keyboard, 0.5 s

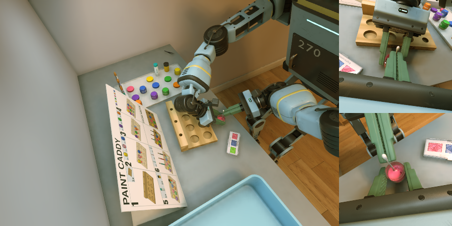R 177 663 443, 76 65 6, 7 1 -100, 35. L 194 625 447, -89 44 -8, -8 0 100, 1. Base. Camera 683, -7 80 59, 100 8 0

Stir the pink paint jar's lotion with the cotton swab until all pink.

R> x4 L> d5 s12 x1
